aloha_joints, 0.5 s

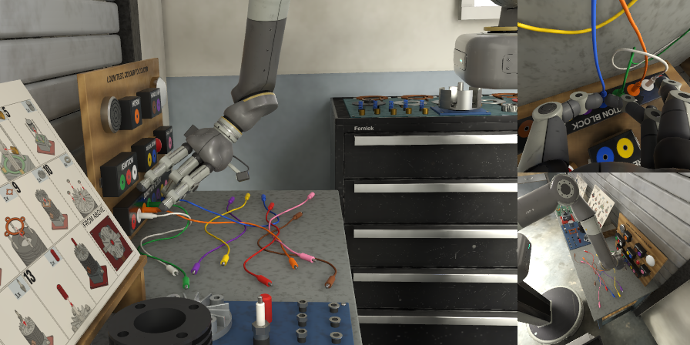R joints -18 71 -32 100 -32 -63 0, 733 23 65, 61 37 -70, -11 92 38, 2, tips 0 -14 159, 30 96 176, 0 11 162, -30 95 176. Torso joints 904. Base. Camera 275 1131 411, 22 -94 -24, -97 -22 -3
[-0.308, 1.232, -0.552, 1.753, -0.553, -1.105, 0.004, 0.02, 0.000, -0.014, 0.159, 0.030, 0.096, 0.176, 0.000, 0.011, 0.162, -0.030, 0.095, 0.176, 0.904, 0.000, 0.000, 0.000]

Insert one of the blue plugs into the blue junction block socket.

[-0.305, 1.237, -0.553, 1.721, -0.575, -1.086, 0.024, 0.00, 0.000, 0.009, 0.141, 0.030, 0.095, 0.176, 0.000, -0.025, 0.130, -0.030, 0.095, 0.176, 0.904, 0.000, 0.000, 0.000]
